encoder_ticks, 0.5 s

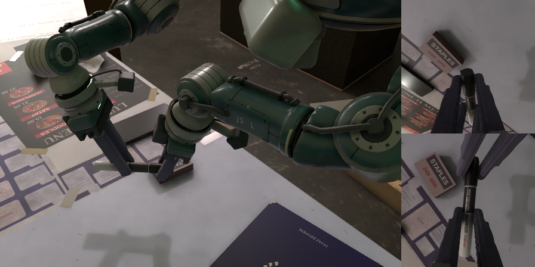R joints 32 24 -27 77 53 -106 67, 319 -173 78, -24 25 -94, 71 70 1, 16. L joints 50 3 -86 85 50 -63 38, 272 -125 74, 6 -41 -91, 69 68 -26, 19. Torso joints 601. Camera 550 306 594, -49 -58 -66, -76 65 -1
2412,2324,1740,2924,2649,846,2815,16,2613,2079,1068,3010,2614,1331,2486,19,601

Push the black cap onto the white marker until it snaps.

2416,2324,1740,2918,2648,846,2814,0,2613,2076,1070,3001,2616,1335,2480,42,601
